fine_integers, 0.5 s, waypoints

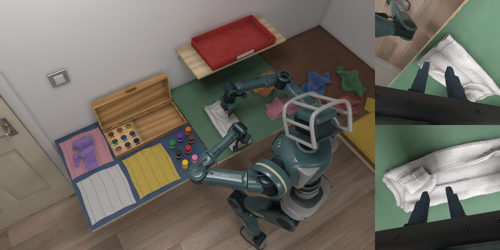R 490 -37 111, -2 -6 -100, -95 31 0, 32. L 325 51 98, 8 -29 -95, 97 26 0, 31. Base. Camera -69 864 1570, 38 -39 -84, -70 -72 2
49040,-3691,11114,18117,-25019,613,3178,32451,5120,9843,17544,22909,-2782,3070,0,0,0

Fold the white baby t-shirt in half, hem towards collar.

33871,-4157,6725,20910,-26619,-3546,3178,34493,6546,5778,22307,18562,-4008,3193,-3,10,-1
